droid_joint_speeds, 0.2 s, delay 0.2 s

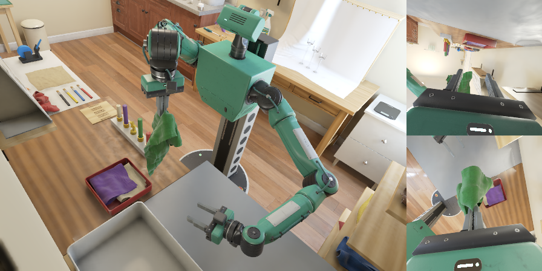R joints 124 -18 -99 31 125 -107 -23, 612 166 1253, 0 0 -100, 97 -25 0, 2. L joints 42 67 -44 83 151 -67 93, 617 378 955, 24 -95 -21, 97 24 0, 55. Torso joints 576. Base. Camera 991 646 1727, -58 -46 -67, -71 69 14

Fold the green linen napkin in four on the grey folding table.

[-0.09, 0.12, 0.02, 0.33, -0.06, 0.18, 0.16, 1.00, 0.00, 0.00, 0.00, 0.00, 0.00, 0.00, 0.00, 0.50, 0.000, 0.000, 0.000, 0.00]
